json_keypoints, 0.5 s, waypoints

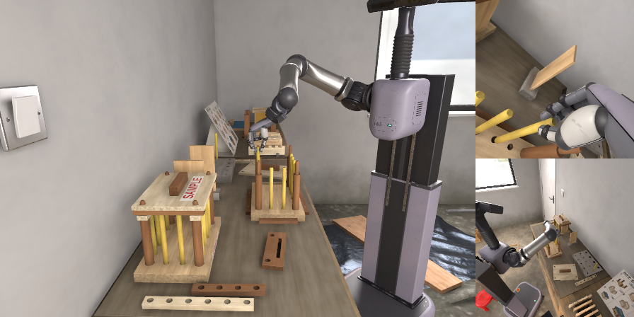R 561 -212 210, 0 -1 -100, 57 -82 1, 6, tips 13 30 104, 20 47 106, 5 50 105, -8 34 53. Base. Camera 1242 583 483, -57 -77 -28, -80 60 -2
{"arm": {"points": [560.8, -211.8, 330.3, 553.7, -201.9, 210.3, 568.4, -222.9, 210.4], "thumb": [12.6, 29.9, 104.3], "index": [20.4, 46.5, 105.8], "middle": [5.2, 49.7, 105.2], "ring": [-8.4, 33.8, 53.2]}, "base": [0.0, 0.0, 0.000]}

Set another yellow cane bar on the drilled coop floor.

{"arm": {"points": [561.3, -208.7, 316.9, 556.1, -200.8, 196.9, 567.6, -217.1, 197.0], "thumb": [12.4, 33.3, 103.3], "index": [19.2, 44.6, 105.1], "middle": [5.2, 48.3, 104.6], "ring": [-8.5, 33.8, 53.1]}, "base": [0.1, -0.2, 0.000]}
